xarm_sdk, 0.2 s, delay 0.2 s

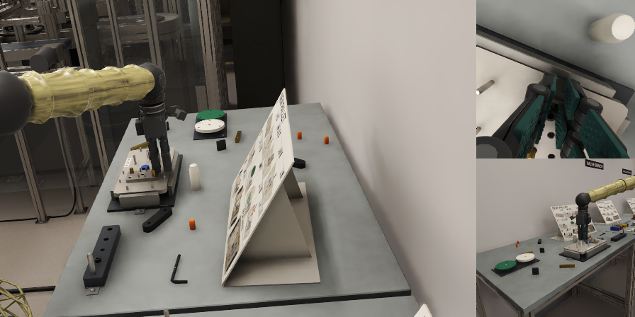R 655 -395 72, 1 0 -100, -39 -92 -1, 12. Base. Camera 227 -1653 672, 42 80 -42, 86 -50 -8
arm.set_servo_cartesian([655.1, -395.5, 71.6, -179.7, -0.3, -22.9])
arm.set_gripper_position(89)
base.move(0.0, 0.0, 0.0)

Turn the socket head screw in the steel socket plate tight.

arm.set_servo_cartesian([653.6, -400.2, 72.1, -179.7, -0.2, -37.9])
arm.set_gripper_position(0)
